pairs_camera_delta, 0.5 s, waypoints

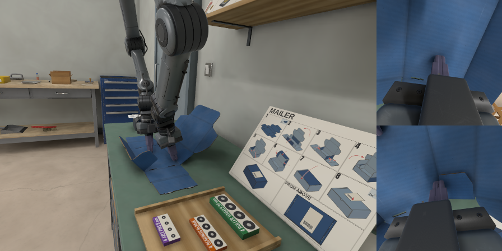R -61 130 855, 17 86 48, 87 -36 33, 0. L -175 106 928, 5 99 10, -85 10 -52, 0. Base. Camera 395, 6 -96 -29

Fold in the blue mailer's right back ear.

R: position x=-60 y=-45 z=-41 rotation rx=-3.5 ry=-4.3 rz=+9.2 grip=+30 | L: position x=-1 y=+7 z=+2 rotation rx=-0.1 ry=+0.0 rz=-0.2 | base forward=+0 left=+0 turn_left=+0.0
